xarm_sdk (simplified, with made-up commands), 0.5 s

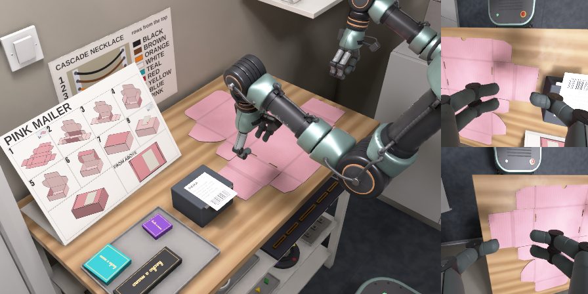R 496 -218 160, 0 21 -98, 0 98 21, 40, tips 0 -29 130, 12 28 131, -12 28 131. L 499 208 160, 0 -21 -98, 0 98 -21, 40, tips 0 29 130, 12 -28 130, -12 -28 130. Base. Camera -27 933 927, 50 -57 -65, -76 -65 -1
right.set_servo_cartesian([496.2, -217.8, 160.1, 168.0, 0.2, 179.9])
right.set_gripper_position(271)
right.move_thumb(0.0, -29.1, 129.7)
right.move_index(11.5, 28.2, 130.7)
right.move_middle(-11.5, 28.2, 130.7)
left.set_servo_cartesian([499.3, 207.9, 159.5, -168.1, -0.1, 179.9])
left.set_gripper_position(269)
left.move_thumb(0.0, 29.1, 129.5)
left.move_index(11.5, -27.9, 130.3)
left.move_middle(-11.5, -27.9, 130.3)
base.move(0.0, 0.0, 0.0)

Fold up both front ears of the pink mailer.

right.set_servo_cartesian([467.9, -178.2, 101.1, 171.3, -0.1, 179.7])
right.set_gripper_position(178)
right.move_thumb(0.0, -23.1, 129.7)
right.move_index(11.5, 20.1, 130.7)
right.move_middle(-11.5, 20.1, 130.7)
left.set_servo_cartesian([474.1, 170.6, 116.2, -169.9, -0.7, 179.9])
left.set_gripper_position(178)
left.move_thumb(0.0, 23.0, 129.5)
left.move_index(11.5, -19.9, 130.3)
left.move_middle(-11.5, -19.9, 130.3)
